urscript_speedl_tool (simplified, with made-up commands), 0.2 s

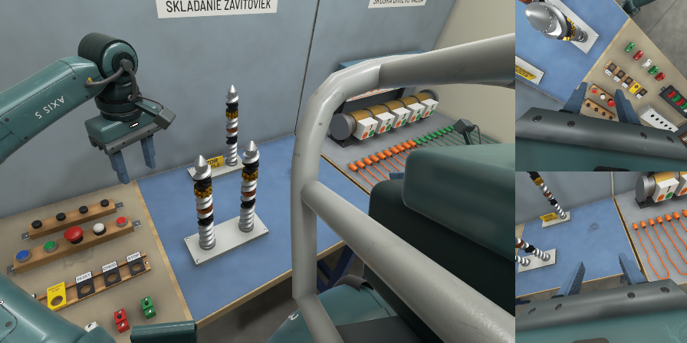R 380 399 499, -38 64 66, 87 0 49, 62. L -209 358 412, -1 100 -2, -55 -2 -83, 50. Base. Camera 651, 5 64 76, 100 -7 0

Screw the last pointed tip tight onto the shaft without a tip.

halt
